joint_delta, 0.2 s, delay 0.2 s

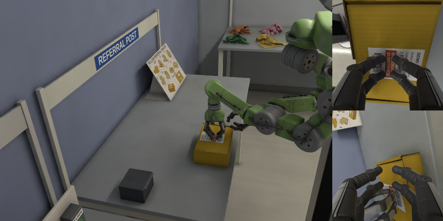R joints -24 -68 33 133 108 84 39, 327 -280 929, 67 -46 -58, -48 33 -82, 18, tips 18 -17 146, 18 16 147, -18 16 147, -18 -17 147. L joints -50 24 49 30 133 132 -12, 419 -215 896, -5 1 -100, 97 -24 -5, 12, tips 18 16 148, 18 -12 147, -18 -11 147, -18 14 148. Torso joints 700. Base. Camera 566 1065 1763, 6 -87 -49, -100 -4 -6

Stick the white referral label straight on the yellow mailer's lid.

R676525534488515515434509t500497500i500502500m500502500r500499500 L498496520491486526486488t500492497i500507497m500507497r500490496 B500500500
